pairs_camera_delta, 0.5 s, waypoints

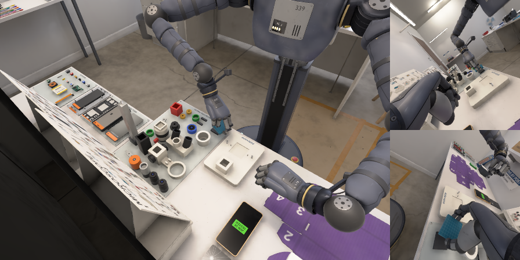R 106 -19 934, 6 65 76, 51 63 -58, 50, tips 15 14 124, 23 79 125, 6 79 125, -10 41 57, -21 41 52. L 200 137 672, -28 29 91, 60 80 -7, 0, tips 21 -44 80, 18 -47 124, 6 -44 74, -10 -40 66, -22 -39 60. Base. Camera 754, -5 -66 -75

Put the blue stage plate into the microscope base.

R: position x=+22 y=+23 z=-32 rotation rx=+1.5 ry=+20.4 rz=+23.7 grip=-15 thumb thumb_x=+1 thumb_y=+22 thumb_z=-4 index index_x=-1 index_y=-11 index_z=-2 middle middle_x=+0 middle_y=-12 middle_z=-3 ring ring_x=-1 ring_y=+2 ring_z=-1 little little_x=+0 little_y=+1 little_z=-1 | L: position x=+0 y=+1 z=+0 thumb thumb_x=+1 thumb_y=-1 thumb_z=+1 index index_x=+0 index_y=-1 index_z=+1 middle middle_x=+0 middle_y=+0 middle_z=+0 ring ring_x=+0 ring_y=+0 ring_z=+0 little little_x=+0 little_y=+0 little_z=+1
